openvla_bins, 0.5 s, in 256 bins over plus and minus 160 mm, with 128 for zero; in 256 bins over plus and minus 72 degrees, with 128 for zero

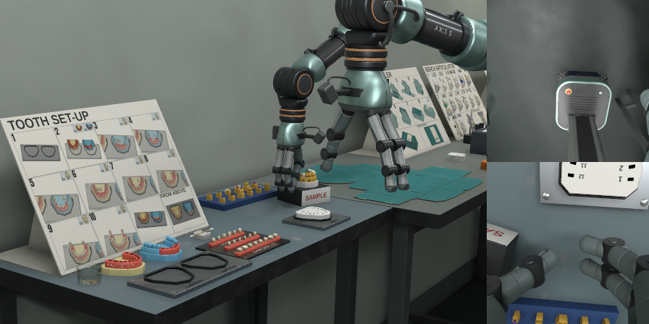R 108 51 1874, -2 98 19, -47 15 -87, 18, tips 0 -17 144, 12 18 145, -12 18 145. L 169 13 1172, -2 98 19, -56 -17 81, 126, tips 0 75 145, 12 -74 147, -12 -74 147. Base. Camera 1293, 2 -98 -19

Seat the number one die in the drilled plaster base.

102 120 161 126 217 145 48 128 125 129 128 129 129 128 129 129 128 128 128 128 128 128 255 128 128 128 128 128 128 128 128 128 128 128 128
